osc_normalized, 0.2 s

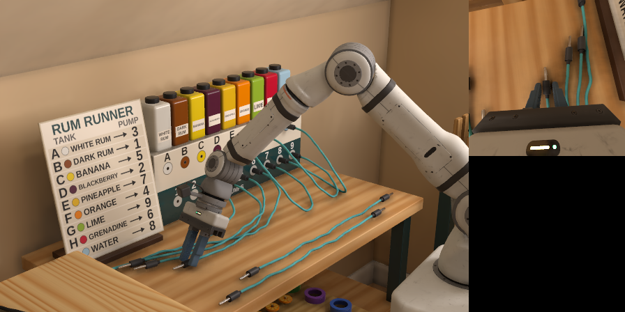R 605 317 18, 9 49 -87, 98 -19 -1, 23. Base. Camera -349 1429 799, 56 -76 -34, -80 -59 -1

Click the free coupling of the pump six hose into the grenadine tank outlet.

[0.000, 0.000, 0.000, 0.000, 0.000, 0.000, 1.00, 0.000, 0.000, 0.000]
